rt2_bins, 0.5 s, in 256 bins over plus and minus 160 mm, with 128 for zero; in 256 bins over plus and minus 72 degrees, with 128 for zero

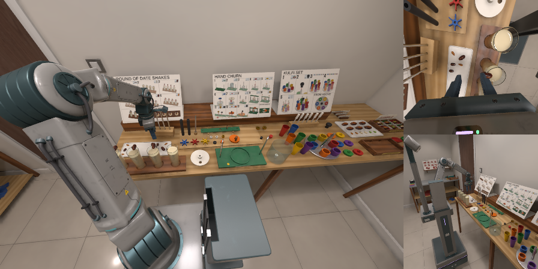R 129 -463 201, 0 0 -100, -22 98 0, 44. Base. Head -95 47. Camera -83 71 736, -6 -69 -73, -100 8 0

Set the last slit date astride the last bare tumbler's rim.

0 125 102 40 128 128 169 154 128 128 128 128 128
